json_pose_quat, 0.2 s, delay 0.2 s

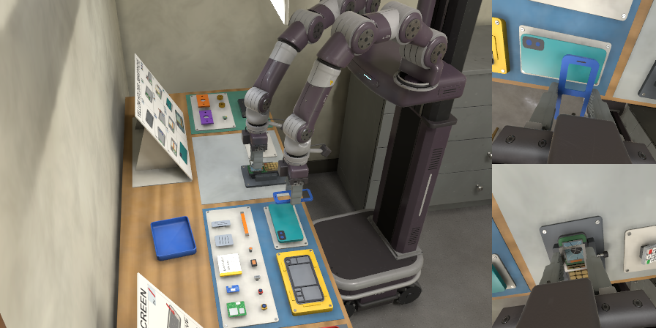R 523 95 64, 0 0 -100, -13 -99 0, 36. L 485 318 98, 0 0 -100, -14 -99 0, 46. Base. Camera 955 1364 1070, -24 -76 -61, -96 29 1
{"right": {"position": [0.523, 0.095, 0.064], "rotation": [0.000, 0.998, -0.066, 0.000], "gripper": 0.036}, "left": {"position": [0.485, 0.318, 0.098], "rotation": [0.000, -0.998, 0.068, -0.001], "gripper": 0.046}, "base": [0.000, 0.000, 0.000]}

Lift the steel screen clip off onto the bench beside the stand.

{"right": {"position": [0.524, 0.090, 0.065], "gripper": 0.001}, "left": {"rotation": [0.001, -0.998, 0.068, -0.002], "gripper": 0.036}}
